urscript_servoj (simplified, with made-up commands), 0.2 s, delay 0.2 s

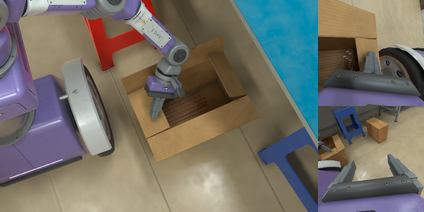R joints 31 71 1 116 100 42 -26, 384 -67 519, 37 79 -50, 91 -40 4, 94. L joints 113 110 54 46 141 -58 -100, 124 432 274, 49 -51 -70, -24 -86 46, 0. Torso joints 20. Camera 514 405 1436, -33 4 -94, 33 94 -7
right: servoj([0.5447, 1.2402, 0.0225, 2.0295, 1.7527, 0.7346, -0.4550])
right: rq_move(0)
left: servoj([1.9681, 1.9141, 0.9428, 0.8047, 2.4589, -1.0134, -1.7443])
left: rq_move(255)
set_torso([0.020])

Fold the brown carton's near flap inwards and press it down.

left: servoj([2.0127, 1.8579, 0.9277, 0.9251, 2.4471, -0.9796, -1.6930])
left: rq_move(146)
